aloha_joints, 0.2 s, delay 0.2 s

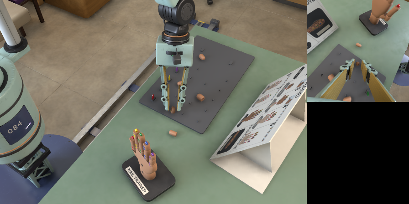R joints -42 43 116 142 -33 -41, 596 354 55, 15 -31 -94, -89 -45 0, 29. Torso joints 121. Base. Camera 972 -275 968, -37 51 -78, 84 55 -5
[-0.728, 0.749, 2.019, 2.479, -0.572, -0.712, 0.17, 0.121, 0.000, 0.000, 0.000]

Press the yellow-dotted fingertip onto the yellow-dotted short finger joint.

[-0.725, 0.759, 2.029, 2.446, -0.550, -0.683, 0.17, 0.121, 0.000, 0.000, 0.000]
